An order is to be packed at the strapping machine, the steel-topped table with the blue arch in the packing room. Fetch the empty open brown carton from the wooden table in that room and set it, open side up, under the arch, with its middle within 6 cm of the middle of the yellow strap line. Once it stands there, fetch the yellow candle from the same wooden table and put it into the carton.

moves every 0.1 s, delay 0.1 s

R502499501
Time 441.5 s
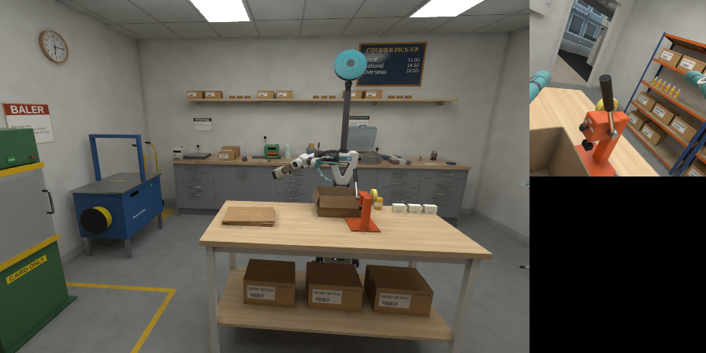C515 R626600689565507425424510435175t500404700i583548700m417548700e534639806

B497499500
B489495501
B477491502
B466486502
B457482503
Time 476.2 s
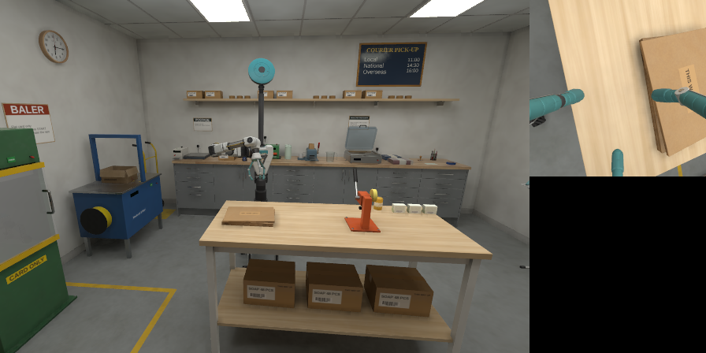C515 R491634744511593464429482432093t500447699i546527699m454526699e396585790

hold
hold
hold
hold
hold
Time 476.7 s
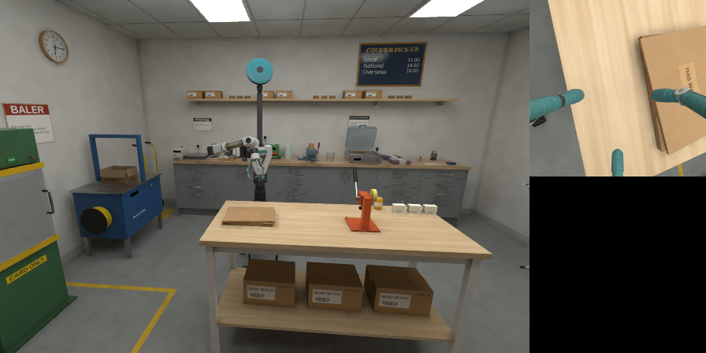C515 R489634744512593464429483432093t500447699i546527699m454526699e397585790

hold
hold
hold
B501501501
B503505504
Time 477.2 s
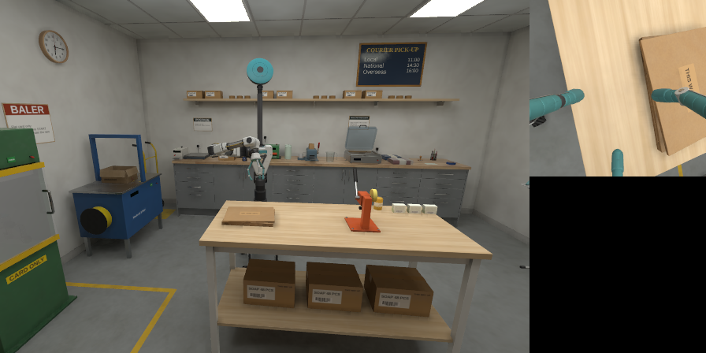C515 R489634744511593464429483432093t500447699i546527699m454526699e397585790

B507511509
B512518514
B518525520
B522532525
B525537530
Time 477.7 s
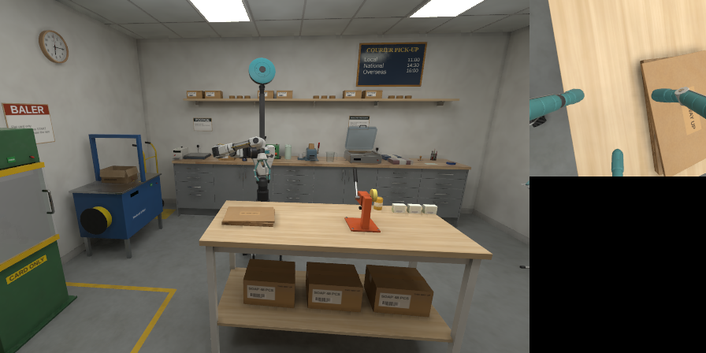C515 R510634738514593465433483427093t500447699i546527699m454526699e417585777

B528542534
B531546538
B534550541
B536554544
B537556546
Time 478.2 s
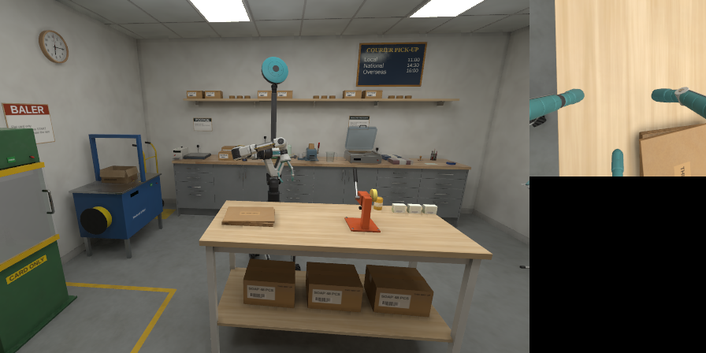C515 R561634729519593468445483418093t500447699i546527699m454526699e463585754

B537558547
B538558547
B538558547
B537556546
B536554544
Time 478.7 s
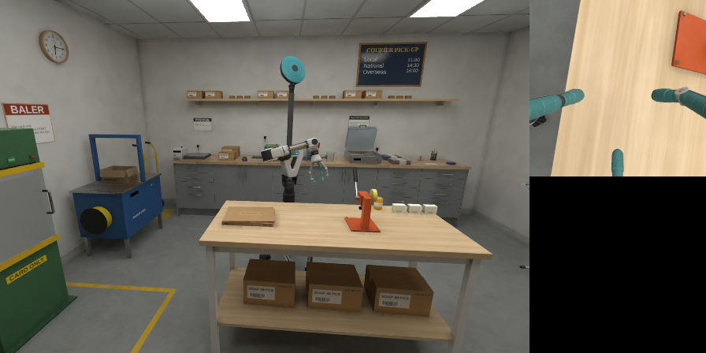C515 R624634730524593472461483410093t500447699i546527699m454526699e522585736

B534552542
B532548539
B529543535
B526538531
B522533527
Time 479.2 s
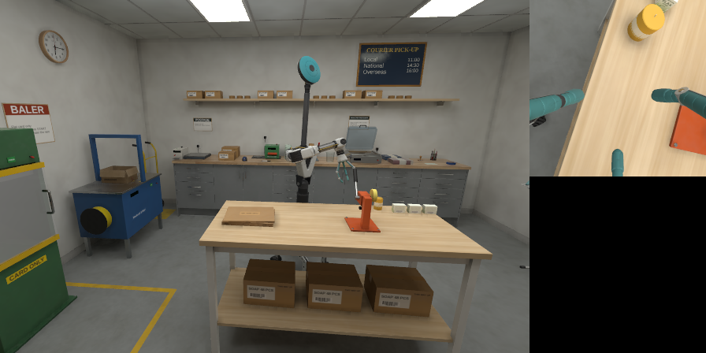C515 R673634738528593475474482405093t500447699i546527699m454526699e570585729

B518526522
B513519516
B509513511
B504506505
hold
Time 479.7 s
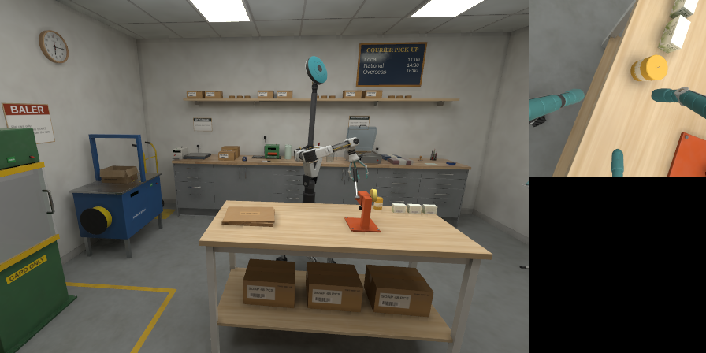C515 R692634743529593477479482404093t500447699i546527699m454526699e588585729

hold
hold
hold
hold
hold
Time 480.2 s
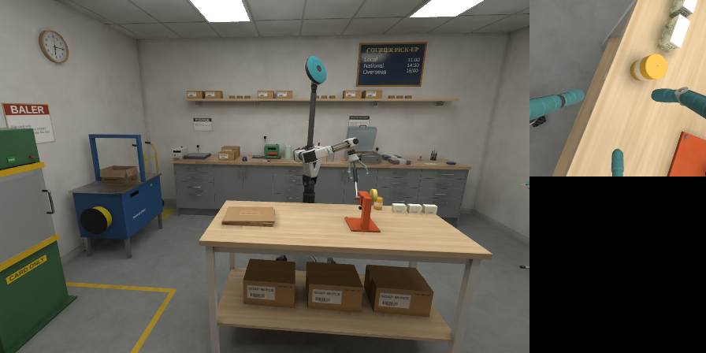C515 R690634742529593477479483404093t500447699i546527699m454526699e589585729

hold
hold
hold
R507504496
R514509489
R525517480
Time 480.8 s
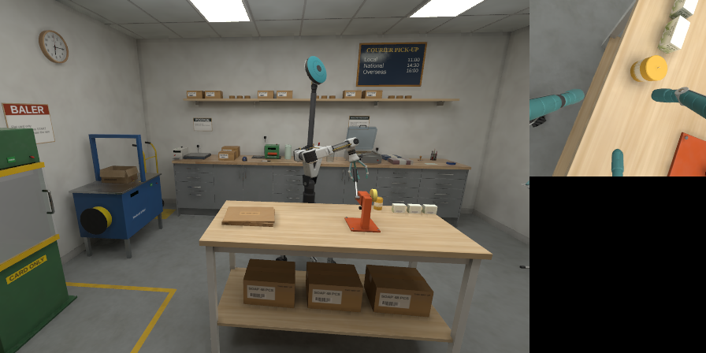C515 R692635742529593477479483404093t500447699i546527699m454526699e590586729

R532523472500499500500
R538527467
R541529465
R540528466499499499500
R537526469
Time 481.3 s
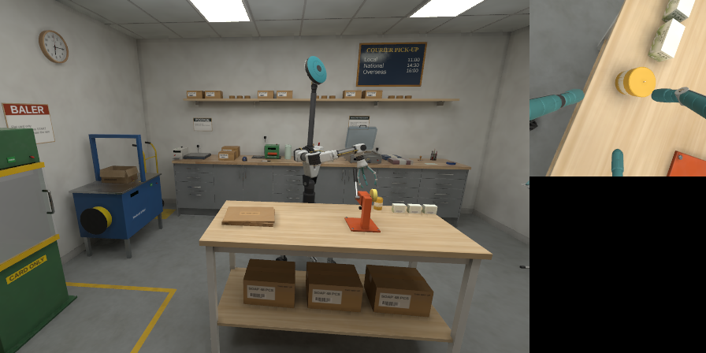C515 R708646728529593478480483403093t500447699i546527699m454526699e601592730

R529520475
R520514483
R511506492
hold
R501499501
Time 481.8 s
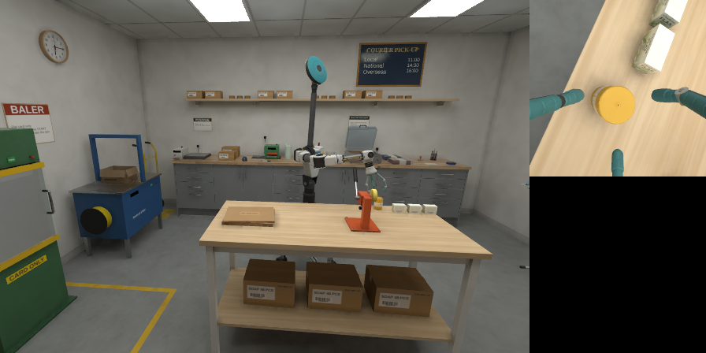C515 R718654718530593477481483403093t500447699i546527699m454526699e608596731

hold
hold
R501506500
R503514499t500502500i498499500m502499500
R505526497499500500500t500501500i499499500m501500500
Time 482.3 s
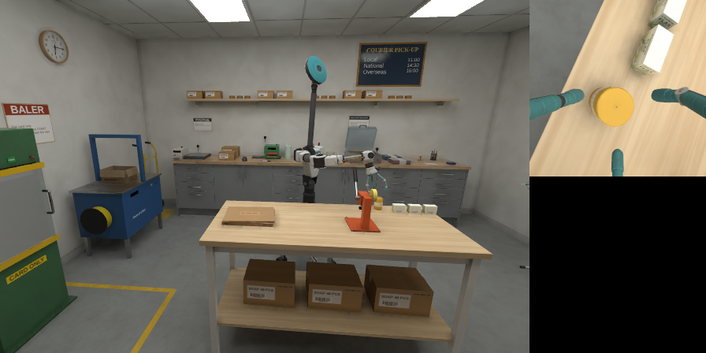C515 R718656718530593477480483403093t500447699i546527699m454526699e608597731

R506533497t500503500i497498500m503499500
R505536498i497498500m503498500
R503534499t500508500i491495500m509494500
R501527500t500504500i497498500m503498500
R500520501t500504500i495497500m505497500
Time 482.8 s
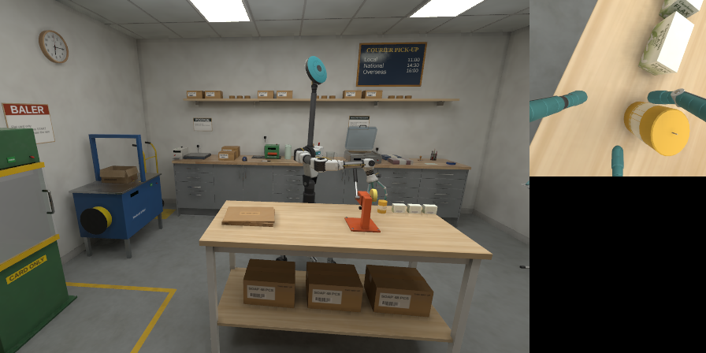C515 R720671716530592477481482404077t500454699i538522699m461522699e609604732

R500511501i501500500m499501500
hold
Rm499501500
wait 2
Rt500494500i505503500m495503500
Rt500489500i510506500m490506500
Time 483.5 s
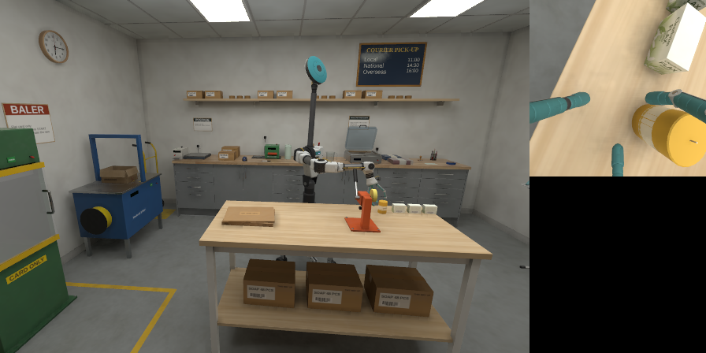C515 R720674716530592476480482404079t500454699i540523699m460523699e609605732

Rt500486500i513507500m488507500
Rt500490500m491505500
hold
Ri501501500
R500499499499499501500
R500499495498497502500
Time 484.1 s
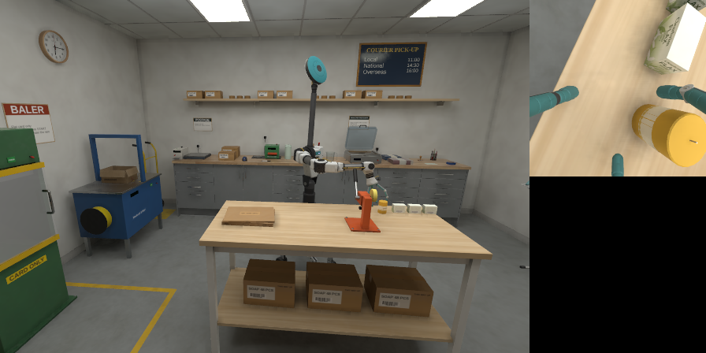C515 R720674716530592476481482404108t500440699i552530699m448530700e609605732

R500499487497494502500t500502500i496498500m503498500
R500499479496493503500t500508500i489494500m510494500
R500499472496493503500t500505500i496498500m504498500
R500499469496495502500t500501500i499499500
R500499471497497501500t500506500i493496500m507496500
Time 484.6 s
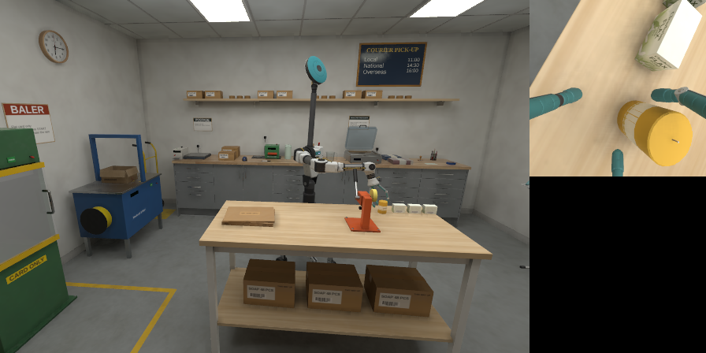C515 R720674707528592475490477403094t500445699i545526699m454526700e611605732

R500499476t500503500i498499500m502499500
R500499484499499500500t500505500i494497500m505497500
Rt500499500i503502500m498501500
Rm498501500
Rt500499500
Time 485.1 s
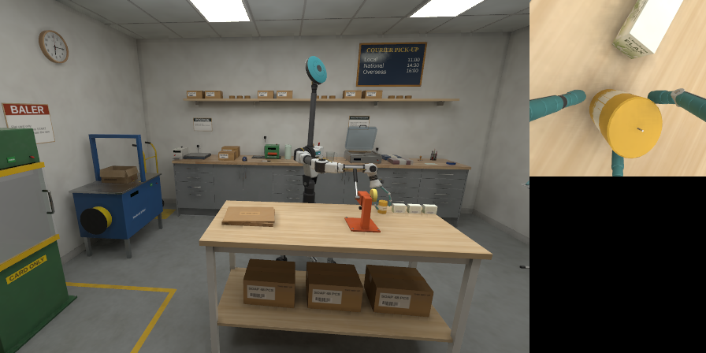C515 R720675698529592474492475404087t500449700i542524699m457525700e611605732

hold
hold
Rt500506500i495497500m505497500
Rt500511500i490494500m510494500
Rt500512500i490494500m510494500
Rt500512500i490494500m510494500
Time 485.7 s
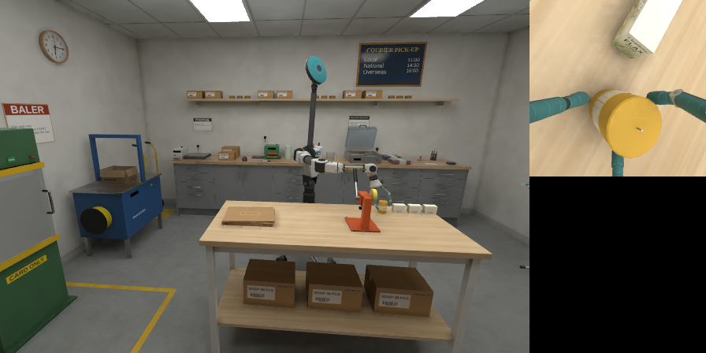C515 R720675698529592474492475404070t500458700i536521699m464521700e611605732

Rt500502500i498499500m503499500
Rt500506498i490495498m509495498
Rt500511497i482490496m516491496
Rt500518496i476486494m523487494
Rm522488494
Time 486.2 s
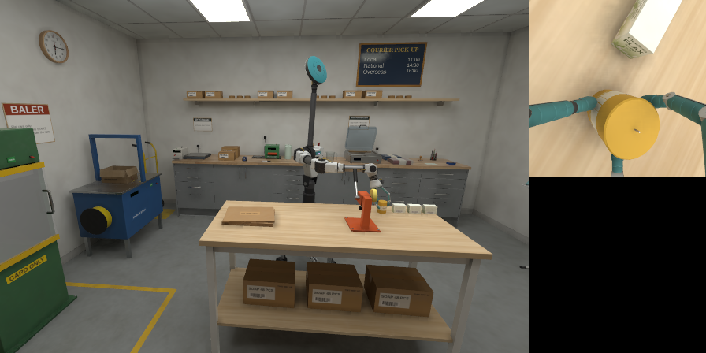C515 R720675698529592474492475404057t500466698i531518699m470517699e611605732

hold
R500493501t500514497
R500484501
R501469501i478489494
R500454502
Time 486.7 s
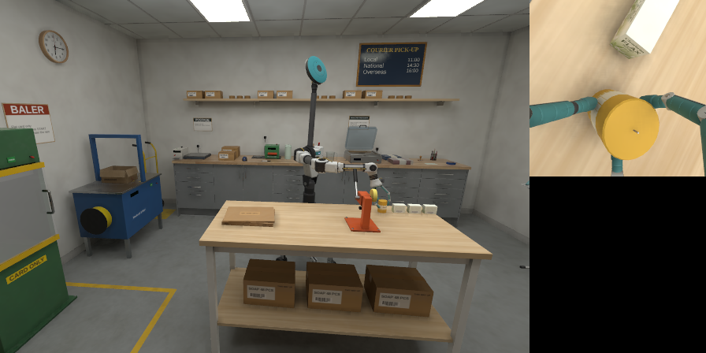C515 R720670698528592474492475404056t500466698i531517699m470517699e611603732

R499442504
R496437506
R488439513
R478447523501500500500
R468459534
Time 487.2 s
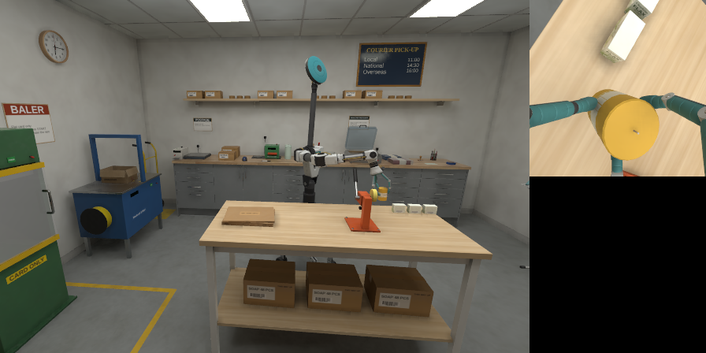C515 R717645702529592474492475404056t500466698i530518699m470517699e608591732

R461473541
R457484545500499500500
R455490547m523490494
R455493548e461496495
R455493548e464497497
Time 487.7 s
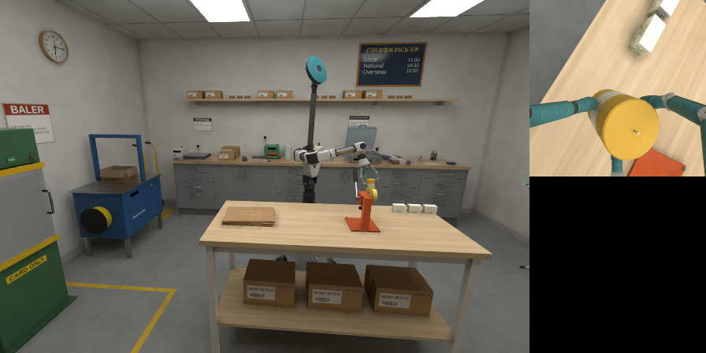C515 R698637721530592474493475404056t500466698i530518699m470517699e590588729

R456494548501499501500e466495499
R456493547
R457493546
R459493544
R465494538500499501500
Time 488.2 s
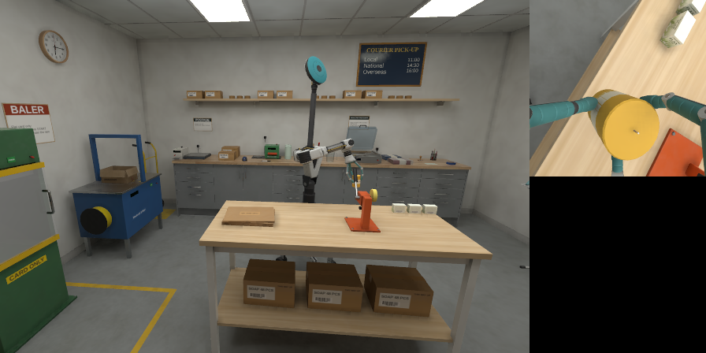C515 R678635741530592474494475403056t500466698i530518699m470517699e576586729

R474496529
R484497519
R493498510
R498498504501500500500
hold
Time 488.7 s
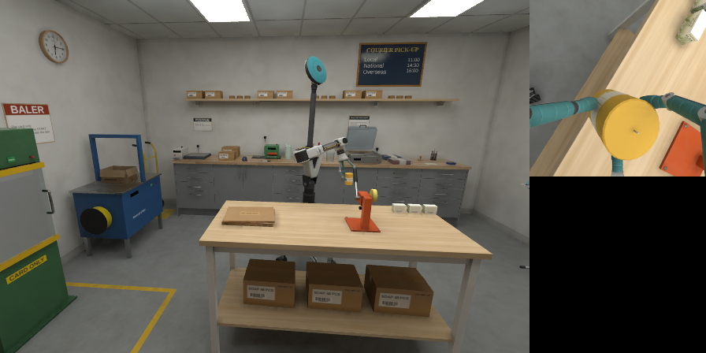C515 R671634749530592474495475403056t500466698i530518699m470517699e573585729

hold
hold
B499497497
B497493491
B494487485
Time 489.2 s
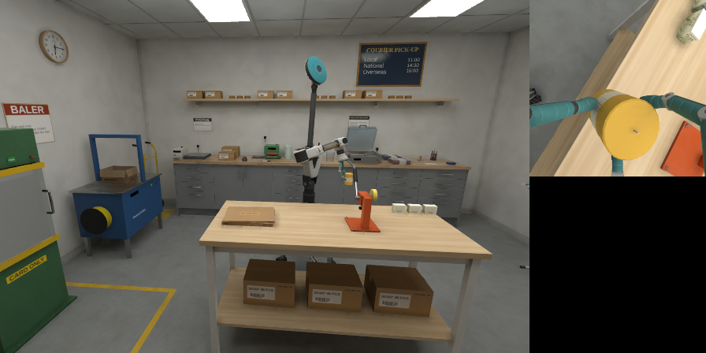C515 R669634748529592475494475403056t500466698i530517699m470517699e569586729

B492481479
B489475472
B487470466
B484466461
R498498502 B482462456
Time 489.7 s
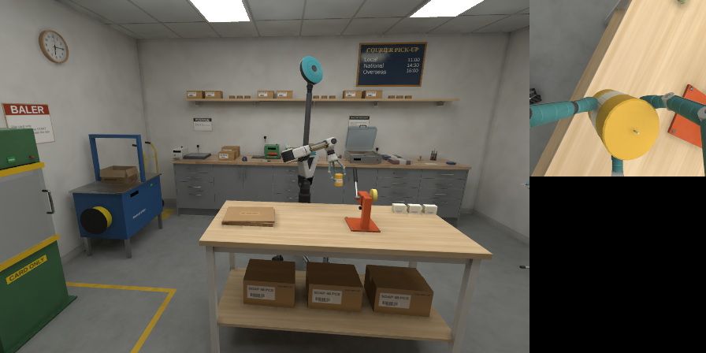C515 R640634738526592472483475405056t500466698i530517699m470517699e538586731

B480458450
B478454445
B476450441
B474447438
B472444434
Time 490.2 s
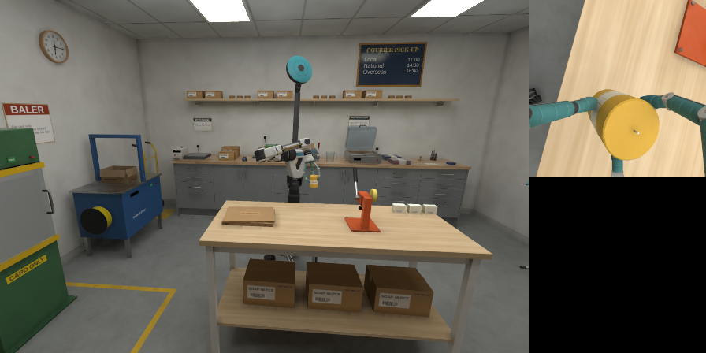C515 R591634730521592467465476410056t500466698i530517699m470517699e496586740

B471442431
B470439428
B469438426
R501498502 B468436425
B467436424
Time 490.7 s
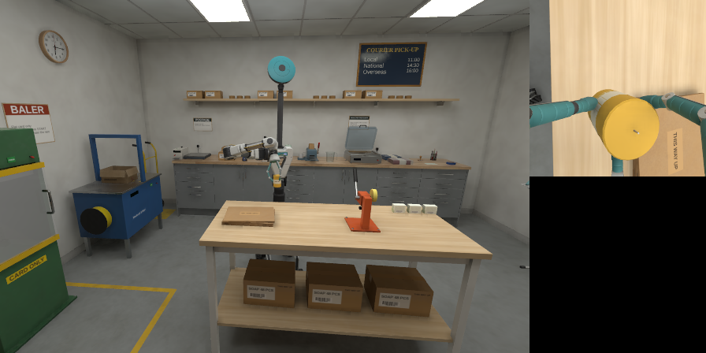C515 R512634735510592463440476424056t500466698i530517699m470517699e419586777

B467435423
Ri477490494m523491494 B467435423
B468436423
B468437425
B469438426
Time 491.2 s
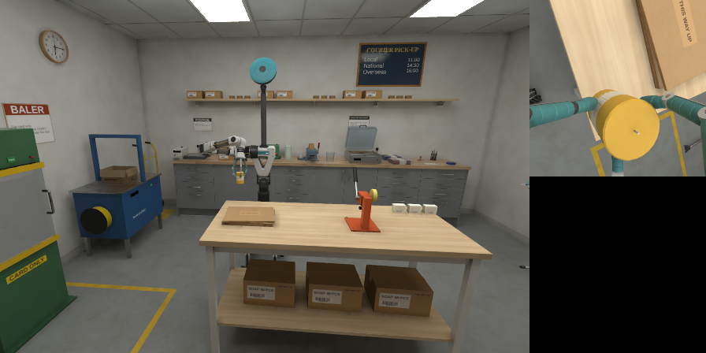C515 R439634764499592461420476445056t500467698i530518699m470517699e364586830

B470440429
B471442431
R503498501500500501500 B473444434
B474447438
B476451442
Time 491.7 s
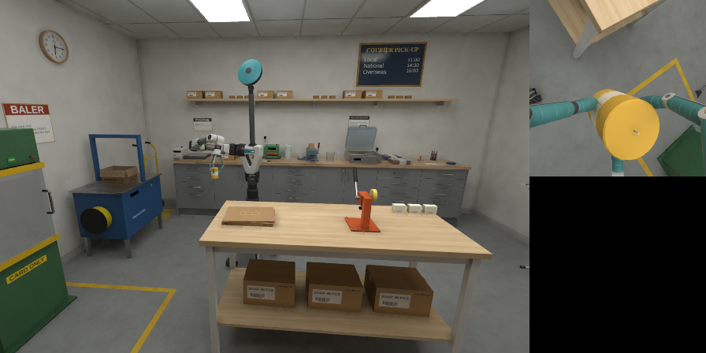C515 R385634806488592463409475468056t500467698i530518699m470517699e329585888

R503498500 B478455446
B480459451
B482463456
B485467462
B488472467
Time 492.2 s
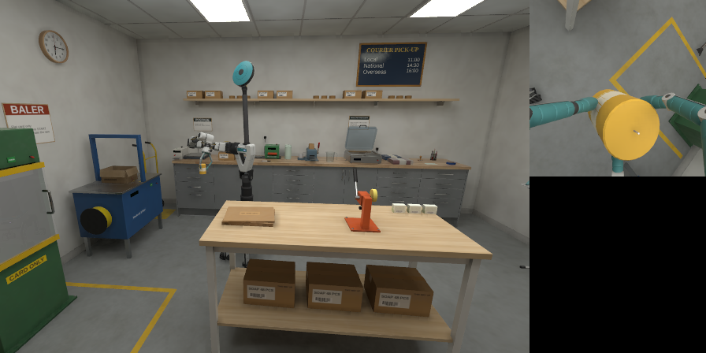C515 R355634842482592466404475485056t500467698i530518699m470517699e315585933

B490477473
B492482479
B495487486
B497493492
B500497496
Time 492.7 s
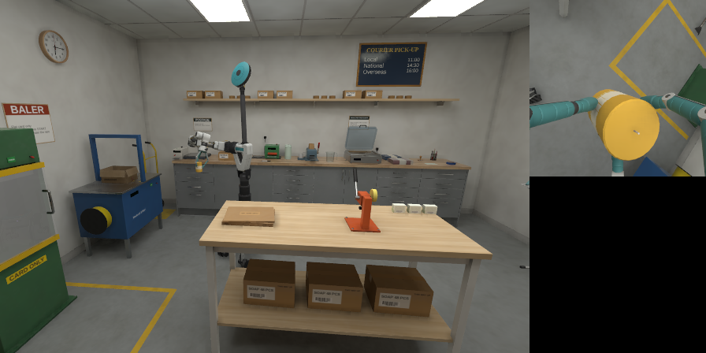C515 R345634858479592467403475492056t500467698i530518699m470517699e311585952

B504494494
B508486488
B513477480
B518468473
B522461467
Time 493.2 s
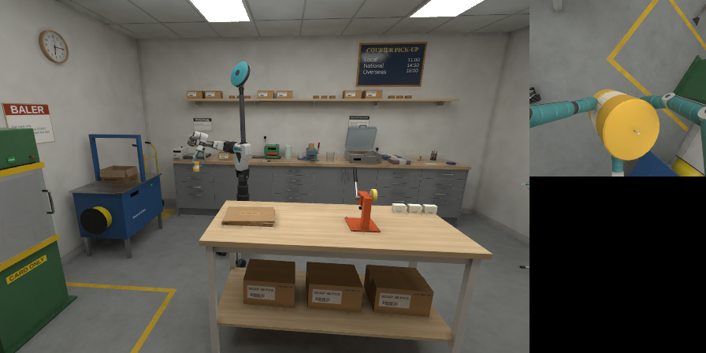C515 R331634865477592469403475497056t500467698i530518699m470517699e302586964

B524455462
B527451456
B529447452
B531444450
B532442449
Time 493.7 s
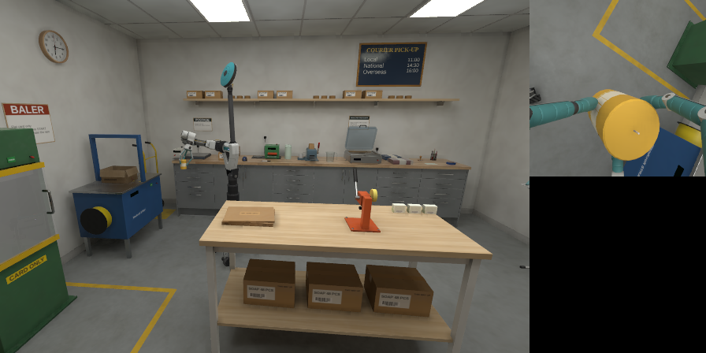C515 R290634895472592473404475514056t500467698i530518699m470517699e280586997

B532441447
B531441447
B530442449
B529445452
B527450456
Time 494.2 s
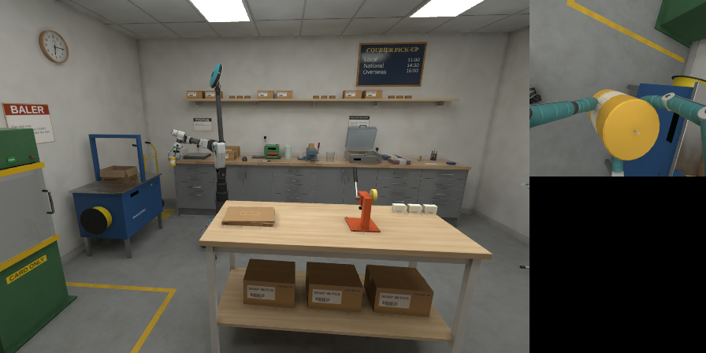C515 R251634938468592479409475532056t500467698i530518699m470517699e261586999

B525456461
B522462466
B518469472
B513476478
B509484486
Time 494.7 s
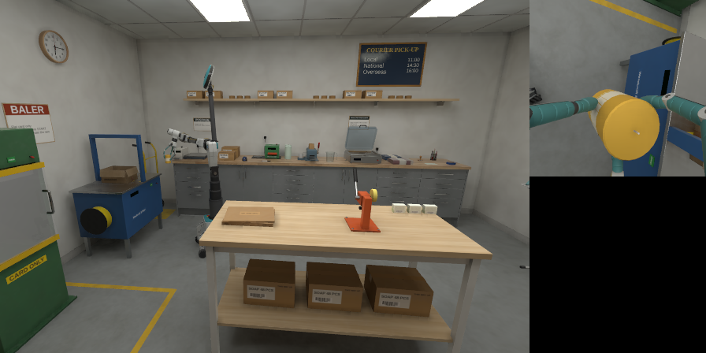C515 R232634967465592483413475543056t500467698i530518699m470517699e253585999

B504493493
hold
Rt499513498m524491494
hold
hold
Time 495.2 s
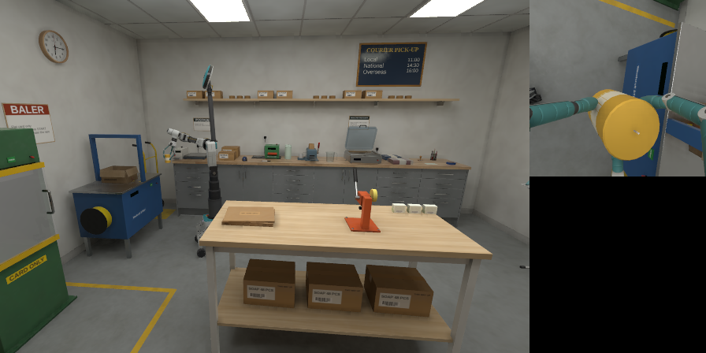C515 R231634968465592484414475544056t500467698i530518699m470518699e252585999

hold
hold
hold
hold
hold
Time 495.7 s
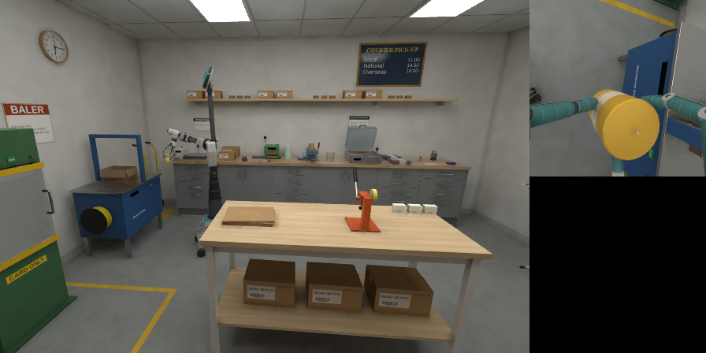C515 R230634969465592483414475544056t500467698i530518699m470518699e253585999

hold
B503498498
B509492494
B517485489
B524477483
B531470478
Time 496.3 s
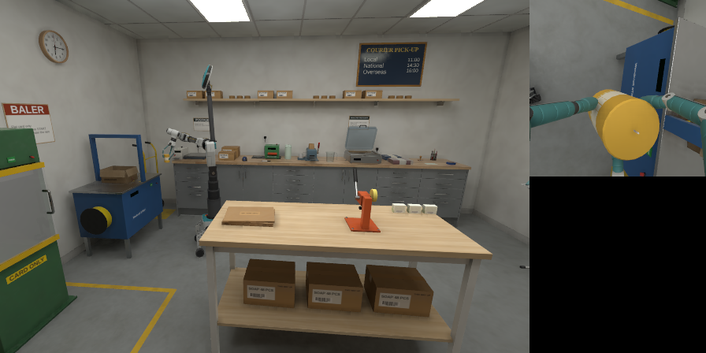C515 R225634974464592485415475546056t500467698i530518699m470518699e248586999

B537465474
B542462471
B545459469
B547456467
B548455466
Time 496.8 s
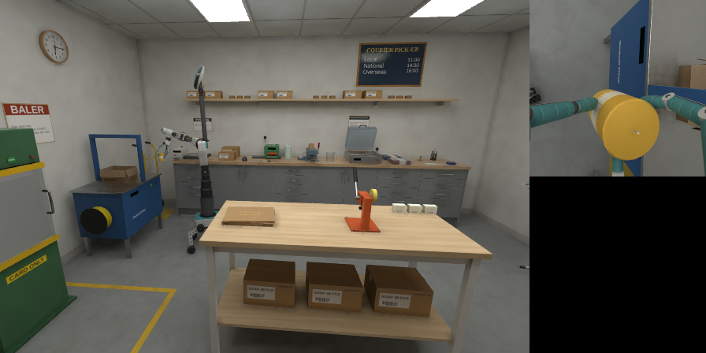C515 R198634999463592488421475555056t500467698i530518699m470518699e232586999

B547456467
B546457468
B543460470
B539464473
B533469476
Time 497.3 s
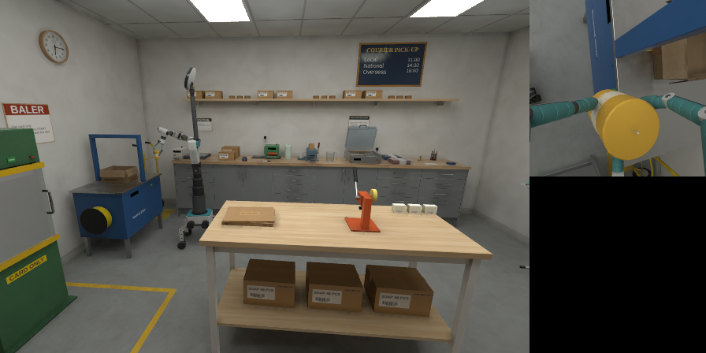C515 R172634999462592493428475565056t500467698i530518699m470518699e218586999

B527475481
B520482486
B513489491
B506495496
B509497500
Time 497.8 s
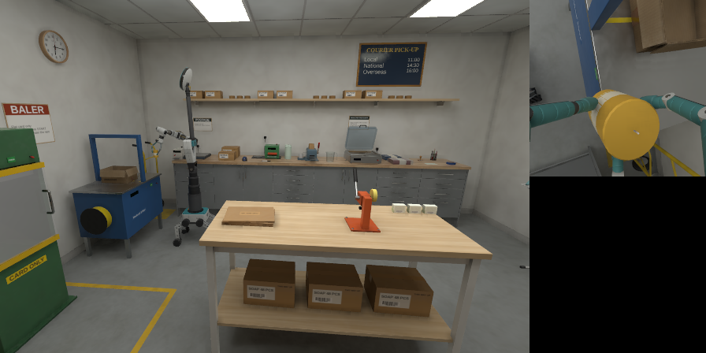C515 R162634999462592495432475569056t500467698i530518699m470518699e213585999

Rt499512497m524490493 B521495502
B536491503
B547488503
B552486503
B552486503
